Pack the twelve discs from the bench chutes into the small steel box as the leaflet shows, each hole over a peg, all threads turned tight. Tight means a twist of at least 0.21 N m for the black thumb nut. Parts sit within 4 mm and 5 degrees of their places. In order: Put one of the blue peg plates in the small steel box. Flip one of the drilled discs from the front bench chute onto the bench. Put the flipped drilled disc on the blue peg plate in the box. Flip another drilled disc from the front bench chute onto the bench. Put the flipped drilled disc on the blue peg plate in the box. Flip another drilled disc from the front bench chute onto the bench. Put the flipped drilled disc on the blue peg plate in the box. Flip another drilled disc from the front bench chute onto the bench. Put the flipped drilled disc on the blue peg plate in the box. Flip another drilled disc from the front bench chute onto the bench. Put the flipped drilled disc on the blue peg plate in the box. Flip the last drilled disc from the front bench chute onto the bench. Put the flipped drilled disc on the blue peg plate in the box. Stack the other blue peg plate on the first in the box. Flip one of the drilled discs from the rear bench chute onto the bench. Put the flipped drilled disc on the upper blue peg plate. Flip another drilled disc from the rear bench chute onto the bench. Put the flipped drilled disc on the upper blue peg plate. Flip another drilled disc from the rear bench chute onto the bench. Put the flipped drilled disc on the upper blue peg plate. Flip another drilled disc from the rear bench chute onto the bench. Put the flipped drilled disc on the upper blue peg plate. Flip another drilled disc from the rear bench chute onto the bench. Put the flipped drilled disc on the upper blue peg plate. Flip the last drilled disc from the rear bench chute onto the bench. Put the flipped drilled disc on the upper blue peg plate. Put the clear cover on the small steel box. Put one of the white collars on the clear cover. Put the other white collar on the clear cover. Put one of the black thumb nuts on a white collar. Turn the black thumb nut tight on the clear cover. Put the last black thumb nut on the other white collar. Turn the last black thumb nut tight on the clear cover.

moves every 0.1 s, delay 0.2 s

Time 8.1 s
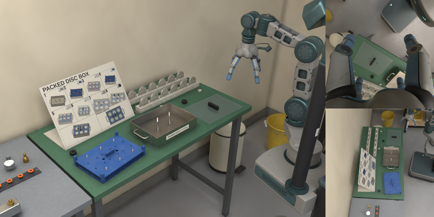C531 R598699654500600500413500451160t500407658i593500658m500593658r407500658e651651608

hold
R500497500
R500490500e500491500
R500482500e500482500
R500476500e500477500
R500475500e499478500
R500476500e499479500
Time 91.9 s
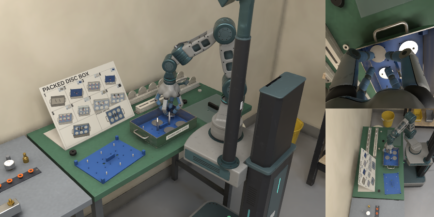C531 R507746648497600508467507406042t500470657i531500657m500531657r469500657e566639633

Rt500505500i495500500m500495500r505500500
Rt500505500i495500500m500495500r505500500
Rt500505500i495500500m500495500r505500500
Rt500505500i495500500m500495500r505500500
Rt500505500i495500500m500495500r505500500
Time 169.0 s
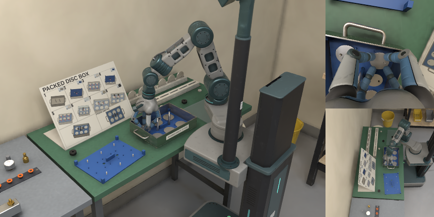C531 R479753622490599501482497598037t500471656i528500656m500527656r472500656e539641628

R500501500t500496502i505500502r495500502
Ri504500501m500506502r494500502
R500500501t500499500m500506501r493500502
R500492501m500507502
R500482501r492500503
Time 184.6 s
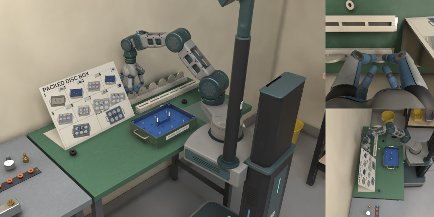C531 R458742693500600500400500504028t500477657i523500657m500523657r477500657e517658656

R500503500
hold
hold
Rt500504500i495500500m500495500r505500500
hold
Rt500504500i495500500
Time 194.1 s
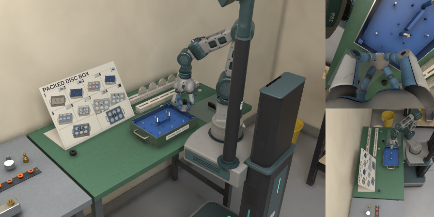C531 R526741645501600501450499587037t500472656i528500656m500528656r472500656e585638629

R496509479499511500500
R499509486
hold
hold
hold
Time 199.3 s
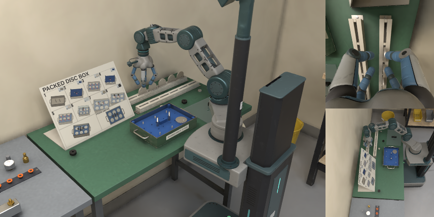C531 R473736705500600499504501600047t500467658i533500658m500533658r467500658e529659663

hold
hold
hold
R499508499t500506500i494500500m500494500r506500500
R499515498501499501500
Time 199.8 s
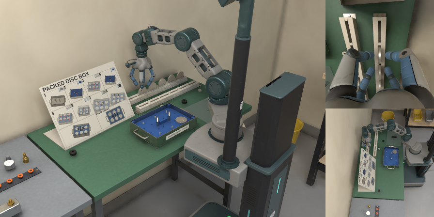C531 R472738706500600499505501600047t500467658i533500658m500533658r467500658e528660663

R499518498t500506500i494500500m500494500r506500500
R500515499t500505500i494500500m500494500r506500500
R500510500t500504499i494500498m500494498r506500498
Rt500501499i498500499m500498499r501500499
Rt500501500i499500500r501500500
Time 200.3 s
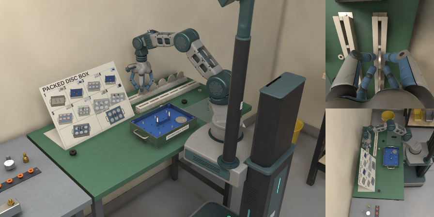C531 R472746705500600500504500600031t500475658i525500658m500525658r475500658e527661663

hold
Rt500504500i496500500m500496500r504500500
Rt500505500i495500500r505500500
Rt500505500i495500500r505500500
Rt500505500i496500500m500496500r504500500
Rt500505500i495500500m500496500r505500500
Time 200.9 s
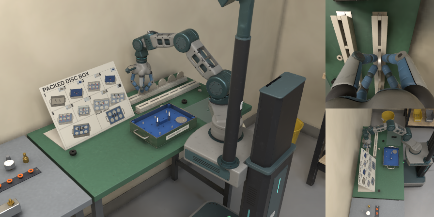C531 R472746705499600500504500600023t500479657i521500657m500521657r479500657e527661663

Rt500505500i495500500m500496500r505500500
Rt500501500i501500500m500496500r505500500
Rt500503498i496500498m500497499r503500498
Rt500507496i489500494m500491495r509500495
Rt500511494i482500490m500485491r515500491
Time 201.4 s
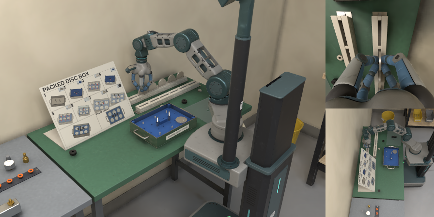C531 R472746705499600500504500600013t500485658i517500658m500517658r484500658e527661663

R500498500t500512494i481500490m500483490r517500490
R502490500i483500491m500485492r516500491
R506483500501500501500
R522485499503500503500e527485492
R539491497505500505500e545479487
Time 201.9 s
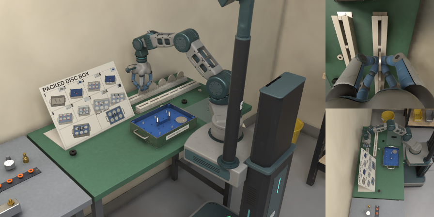C531 R472743706499600501504499600009t500487657i515500657m500515656r486500656e529659662

R551495497507500507500
R554498497508500507500
R555500497508500507500
R555500497507500507500
R555499497507500507500
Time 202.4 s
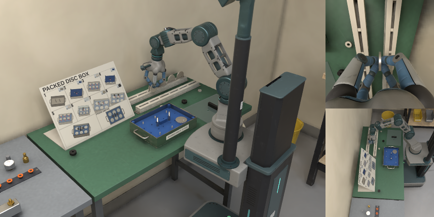C531 R491740705490599511504489599009t500487657i515500657m500515656r486500656e550650655

R555500497508500507500
R555500497508500507500
R555500497507500508500
R553502497507500508500
R550504497507500507500
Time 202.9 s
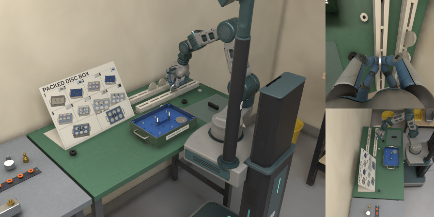C531 R523740704476593527507474596009t500487657i515500657m500515656r486500656e582640639

R539508498506500505500
R527513499503500503500
R516517500502500502500
R510518500
R506517500
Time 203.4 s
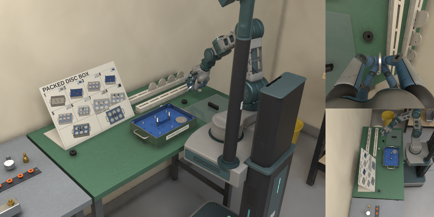C531 R543744703466587536510466593009t500487657i515500657m500515656r486500656e593640634

R502516500
R500510500
hold
Rt500510495m501485492
hold
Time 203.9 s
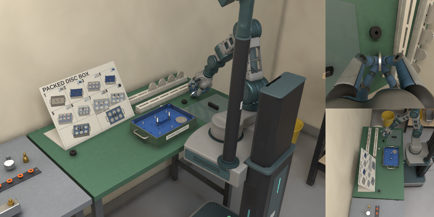C531 R545752703466587537510465593009t500487657i515500657m500515656r486500656e591641638

Rt500508496i487500493m501489494r511500494
R498501501497500497500t500503499i496500498m500496498r504500498
R497502503494500494500t500499500i501500500m500501500r499500500e493504507
R496504505491500492500t500497500i503500500m500503500r497500500
R497505505491500491500t500495500i505500500m500505500r495500500
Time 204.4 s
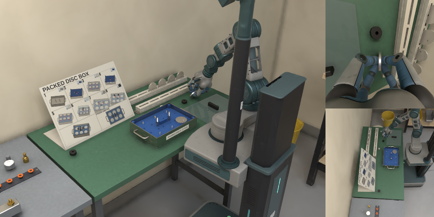C531 R545752703468588534509467594011t500486657i516500657m500516656r486500657e591641638

R496504505491500491500t500481500i518500500m500518501r482500500
R496504504491501491500t500471499i529500499m500529500r471500499
R496503504491501492500t500479499i521500500m500520500r478500500
R495504505491500492500t500492500i509500500m500509500r490500500
R496504505491500492500t500501501r499500501
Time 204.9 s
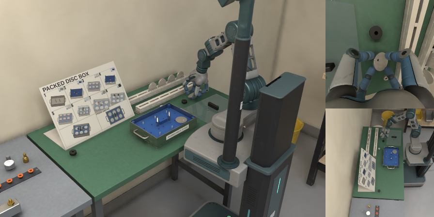C531 R543754705483597519506482598056t500462657i537500657m500537657r464500657e584643645

R496504504491500491500
R496503504492500492500
R496503504493500493500
R498502502495500495500
hold
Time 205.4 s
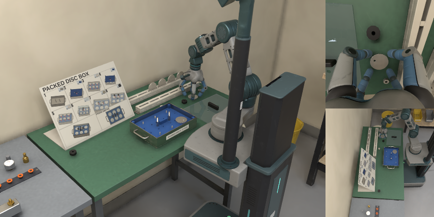C531 R542756707497600503504497600063t500459658i541500657m500541657r459500658e575647655

hold
R500500500
hold
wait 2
R503501501500504500500t500505500i496500501m500496501r505500500
R505502502500508500500
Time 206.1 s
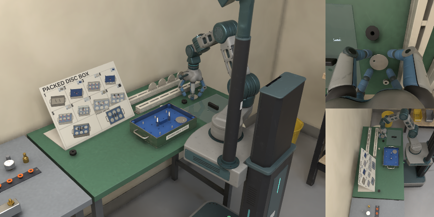C531 R541756707500600500504500600062t500460658i541500657m500541657r459500658e572649657

R505504502500507500500i496500500m500495500r505500500
R502505501500504500500t500503499i496500499m500496499r504500499
Rt500501500i498500500m500498500r501500500
Rm500499500
hold
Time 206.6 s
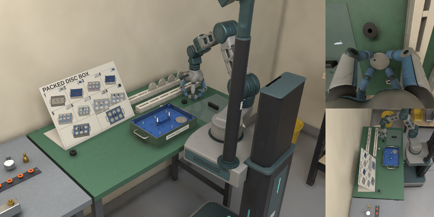C531 R543758708500600500513500599052t500465657i537500657m500536658r465500657e573649658

hold
Ri495500500m500495500r505500500
hold
Ri499500500m500499500r501500500
R500501500t500504499i495500498m500495498r505500498
Rt500506498i492500497m500492497r508500497
R500500500
hold
R500501500t500503499i494500498m500494498r506500498
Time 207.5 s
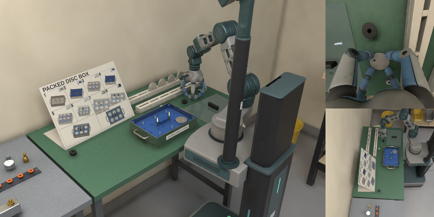C531 R543758708500600500513500599044t500468657i532500657m500531657r468500657e573649658

R500500500t500504499i494500498m500494498r506500498
Rt500504499i493500498m500493498r507500498
R500498500t500504499i492500497m500492497r508500497
R500490499
R498480495
R494472483500498500500
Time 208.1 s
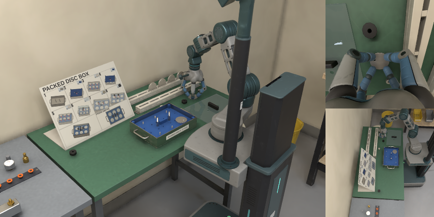C531 R543757708500600500513500599037t500472656i528500656m500528656r472500656e573649658

R488471471500496500500
R484477459500494500500
R481486452500493499500
R480491449500493499500
R480492449500494499500
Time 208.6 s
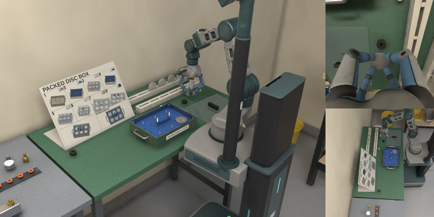C531 R538744694500600501507499600037t500472656i528500656m500528656r472500656e576642647

R480491449499494500500
R480491448499493500500
R480491448499493499500
R480491448499493499500
R480492449500493499500
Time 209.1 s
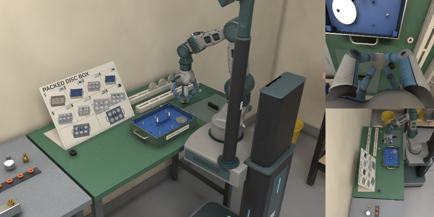C531 R526739664501600502493498600037t500472656i528500656m500528656r472500656e580637632

R480492449500493500500
R480491449499493500500e495501496
R480491449499493499500
R481493448499493499500
R479497451499493500500
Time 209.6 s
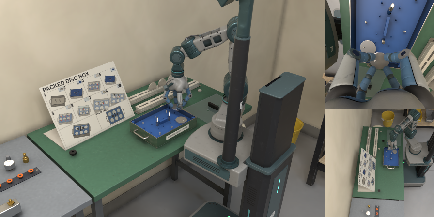C531 R516735637502600503481498598037t500472656i528500656m500527656r472500656e579637630

R483507461499495500500
R489517472500497500500
R494522485500498500500
R497520494
R500512499
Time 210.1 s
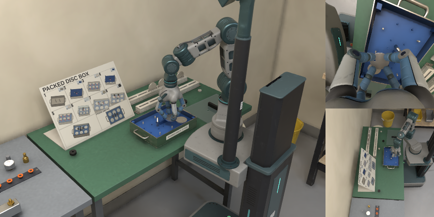C531 R508740619503600503473497596037t500472656i528500656m500527656r472500656e568638629

hold
R500500500
hold
hold
hold
hold
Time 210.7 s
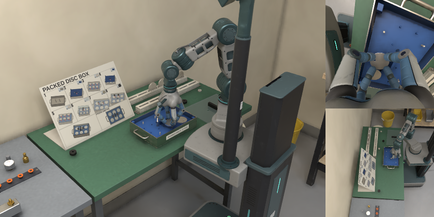C531 R508743618502600503473498596037t500472656i528500656m500527656r472500656e566638628

R500500500500499500500
R499501501501497501500
R498503501501497502500
R499505500
R500505500
R500505500
R501506500
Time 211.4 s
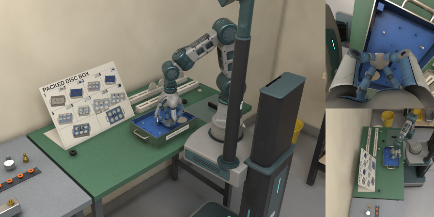C531 R508744618500600504470497595037t500472656i528500656m500527656r472500656e566638628

R501506500
R500506500
R500505500
R500503500
hold
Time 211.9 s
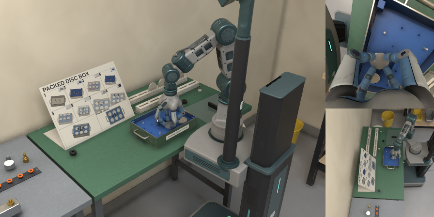C531 R508747618500600504470497595037t500472656i528500656m500527656r472500656e564639628

hold
Rr508500497
Rt500502500i495500499m500496499r505500499
Rt500498501i501500501m500501501r499500501
Rt500496502i504500502m500505502r496500502
Ri505500501r495500501
Rt500495502i505500501m500504501r496500501
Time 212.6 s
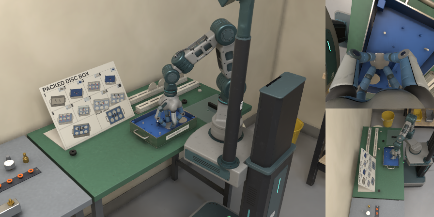C531 R508748618500600503470497595037t500472656i528500656m500528656r472500656e564639628

R499499500t500495501i505500501
R499490500t500495502i506500502
R499480503t500498501
R497471515500501500500t500501500i501500500
R494470529500503500500t500502499i499500500
